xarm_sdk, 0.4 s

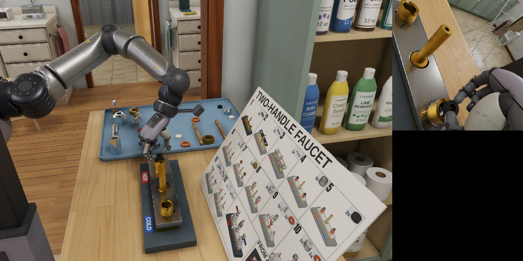R -103 -478 962, -2 -7 -100, -49 87 -6, 7, tips 14 24 91, 15 51 92, 6 37 55, -8 35 49. Base. Camera -793 -450 1438, 85 -16 -50, -19 -98 -1
arm.set_servo_cartesian([-103.3, -477.6, 961.8, -176.8, -3.0, -151.0])
arm.set_gripper_position(76)
arm.move_thumb(14.2, 24.0, 91.1)
arm.move_index(15.1, 51.0, 91.9)
arm.move_middle(5.5, 36.7, 54.6)
arm.move_ring(-8.5, 34.9, 49.1)
base.move(0.0, 0.0, 0.0)

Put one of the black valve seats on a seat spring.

arm.set_servo_cartesian([-103.6, -477.3, 958.2, -176.1, -3.5, -151.0])
arm.set_gripper_position(0)
arm.move_thumb(14.4, 28.5, 89.1)
arm.move_index(15.2, 46.3, 89.7)
arm.move_middle(5.5, 36.7, 54.8)
arm.move_ring(-8.5, 34.4, 49.6)
base.move(-0.2, 0.0, 0.0)
